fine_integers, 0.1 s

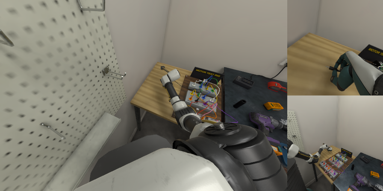R 577 -495 39, 28 3 -96, 50 -86 12, 0, tips 18 35 106, 19 55 108, 6 43 64, -10 41 57, -22 40 52. Base. Head -22 53. Camera 63 -33 666, 55 -22 -81, -37 -93 0
57715,-49472,3851,29523,8235,4431,0,1769,3500,10593,1858,5542,10795,607,4329,6437,-979,4082,5741,-2153,4034,5169,0,0,0,-3817,9314

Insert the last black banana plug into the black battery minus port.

54537,-48777,6142,28266,9642,3052,0,1969,4700,9993,2158,4442,10095,605,4427,6333,-984,4095,5689,-2144,4111,5121,17,-8,1,-3815,9309
